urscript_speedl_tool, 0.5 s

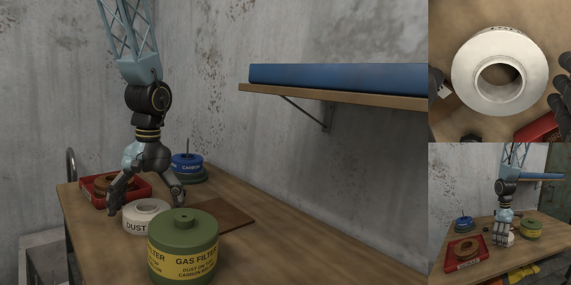R -151 332 623, -1 100 -1, -100 -1 9, 137, tips 0 -82 176, 30 79 178, 0 79 178, -30 79 178. Camera 379, 2 24 97, 100 -6 0

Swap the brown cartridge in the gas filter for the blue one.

speedl(in_tool([-0.001, 0.000, 0.015, 0.00, 0.00, 0.00]), a=5)
rq_move(33)
set_thumb([0.000, 0.010, 0.000])
set_index([0.000, -0.009, 0.000])
set_middle([0.000, -0.008, 0.000])
set_ring([0.000, -0.007, 0.000])
